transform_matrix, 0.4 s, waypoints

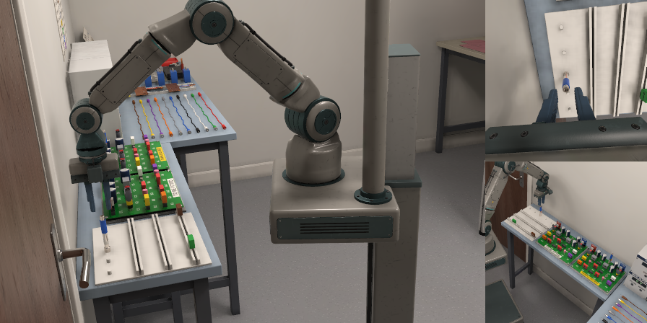R 576 204 133, 1 -1 -100, -95 -32 -1, 26. Base. Camera 104 1454 725, 9 -93 -36, -100 -7 -6
matrix: 0.315 -0.949 0.009 0.576 -0.949 -0.316 -0.009 0.204 0.011 -0.006 -1.000 0.133; gripper: 0.026
base: 0.000 0.000 0.000

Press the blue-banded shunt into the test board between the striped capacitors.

matrix: 0.316 -0.949 0.009 0.575 -0.949 -0.316 -0.005 0.205 0.008 -0.007 -1.000 0.126
